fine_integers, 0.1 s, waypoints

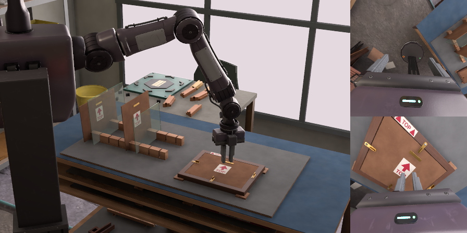R 60 -687 74, 0 1 -100, -1 -100 -1, 18. L 428 118 443, 0 0 -100, 0 -100 0, 110. Base. Camera -1498 -45 1005, 88 -25 -41, -27 -96 0
6019,-68736,7430,-31353,153,5,1846,42757,11766,44276,-31411,-2,38,11000,0,0,0

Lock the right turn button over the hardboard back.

1169,-74301,7123,-30289,8297,82,1846,42789,11848,44289,-31420,-11,21,11000,4,5,0
